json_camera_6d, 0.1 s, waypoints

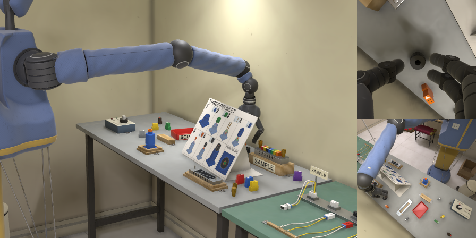R 337 96 2802, -1 97 26, -97 -8 24, 40, tips 0 -32 177, 15 31 178, -15 30 178. Camera 859, 1 -97 -25
{"arm": {"position": [0.337, 0.096, 2.802], "rotation": [-0.252, 0.249, -0.935, -0.968, -0.078, 0.240], "gripper": 0.040, "thumb": [0.000, -0.032, 0.177], "index": [0.015, 0.031, 0.178], "middle": [-0.015, 0.030, 0.178]}}

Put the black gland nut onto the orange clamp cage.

{"arm": {"position": [0.337, 0.098, 2.802], "rotation": [-0.255, 0.248, -0.935, -0.967, -0.075, 0.243], "gripper": 0.040, "thumb": [0.000, -0.032, 0.176], "index": [0.015, 0.031, 0.178], "middle": [-0.015, 0.030, 0.178]}}
